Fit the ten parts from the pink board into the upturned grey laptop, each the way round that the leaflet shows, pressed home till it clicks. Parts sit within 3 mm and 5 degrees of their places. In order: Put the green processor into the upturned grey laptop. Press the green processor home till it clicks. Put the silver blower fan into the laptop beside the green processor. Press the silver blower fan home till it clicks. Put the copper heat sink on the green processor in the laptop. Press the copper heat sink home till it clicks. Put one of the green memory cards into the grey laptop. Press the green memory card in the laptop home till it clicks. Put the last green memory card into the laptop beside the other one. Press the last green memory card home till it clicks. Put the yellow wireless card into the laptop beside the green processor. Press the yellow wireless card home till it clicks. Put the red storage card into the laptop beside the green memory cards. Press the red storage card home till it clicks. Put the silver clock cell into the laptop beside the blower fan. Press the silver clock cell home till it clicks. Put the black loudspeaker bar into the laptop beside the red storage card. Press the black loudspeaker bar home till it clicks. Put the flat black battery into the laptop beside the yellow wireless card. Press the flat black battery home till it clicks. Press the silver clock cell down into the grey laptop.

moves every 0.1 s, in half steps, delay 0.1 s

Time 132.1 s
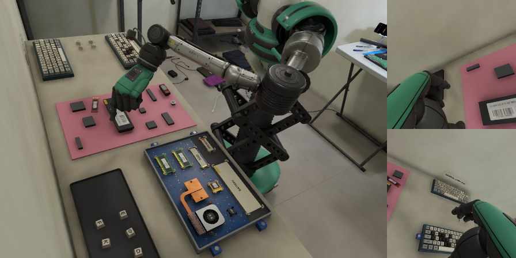C542 R478583507499600500401499483096t515488623i521606624m504606625r487607622l472604602e515566591 L468627404501600500569499572041t515484624i515399625m506456574r490460566l479461559e562585385

L415500553501546503500t500499500
L415502553501546503500t500501500i500502501
L417506554502546501500t500496500i500507502m500500498r500499498l500500499
L422514550502542501500t500499500i500503500m499500500r500500501l500500501
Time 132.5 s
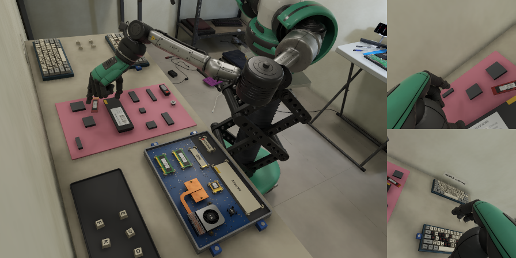C542 R478583507499600500401500483096t515488623i521606624m504606625r487607622l472604602e515566591 L448627416501600499591500541040t515483624i516400626m506456574r490460566l479461559e548586396

L438536539501534503500t500499500i500501499m500500501
L458560526501522503500t500499500m500500501l500500501e476518532
L480564513502512501500t500499500
L493552503
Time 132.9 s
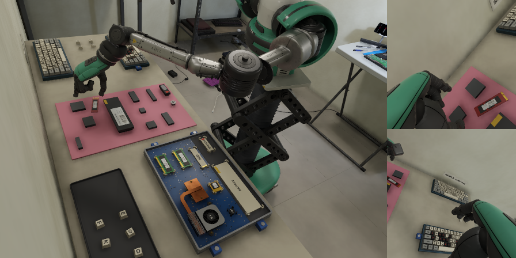C542 R478583507500600500401499483096t515488623i521606624m504606625r487607622l472604602e515566591 L437634424500600499598500522035t515481624i516407627m506456574r490460566l479461560e542588403

L500530500t500499500
Lt500498500
Li500491498
Lt500498500
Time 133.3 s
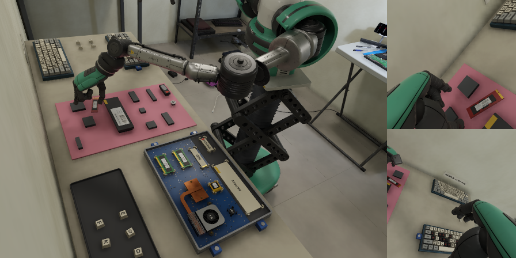C542 R478583506500600500401500483096t515488623i521606624m504606625r487607622l472604602e515566591 L436641424500600500598500520034t515480624i516407627m506456574r490460566l479461560e541591404

Lt500498500
Lt500498500
L501498498t500498500
hold
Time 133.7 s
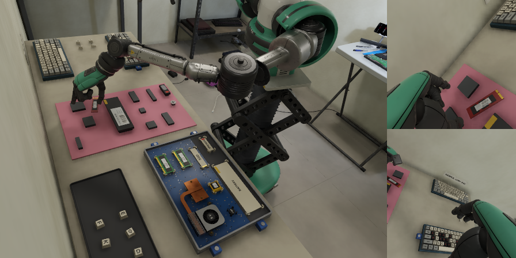C542 R478583507500600500401500483096t515488623i521606624m504606625r487607622l472604602e515566591 L436640424500600500598500520034t515477624i516399625m506456574r490460566l479461560e541591404

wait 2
Lt500501500i499503501r500500499l500500499
Lt500496499i499507502m500500498r500500498l500500498
Lt500499500i500503500m500501500r499500500l501500500
Lm500500501r500500501
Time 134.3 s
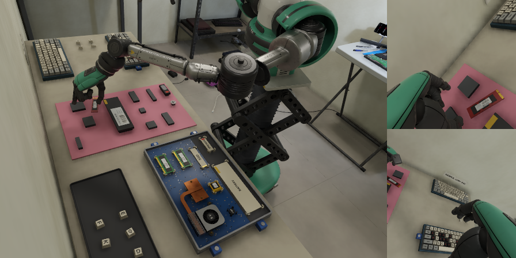C542 R478583507500600500401500483096t515488623i521606624m504606625r487607622l472604602e515566591 L436640424500600500598500520029t515475624i515405627m506457573r490460565l479461559e541590404

Lm500500501l500500501
Lt500499500
Li500496498
Lt500498500i500495498
Li500491498
Lt500498500
Lt500498500
